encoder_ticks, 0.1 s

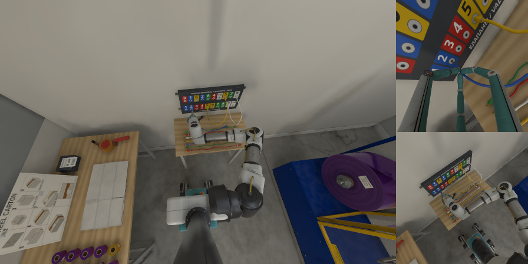R joints 71 31 -102 110 11 -75 -83, 683 -18 174, 80 3 -60, -60 -3 -80, 4, tips 0 -12 201, 6 0 196, -7 -1 196. Torso joints 432. Base. Camera 45 -12 1137, 44 -4 -90, -9 -100 0
2855,2397,882,3302,2170,1192,1103,4,0,-12,201,6,0,196,-7,-1,196,432,0,0,2048

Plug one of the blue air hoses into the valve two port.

2855,2393,883,3289,2171,1200,1101,10,0,-8,199,-11,-6,188,11,-6,188,432,0,0,2048
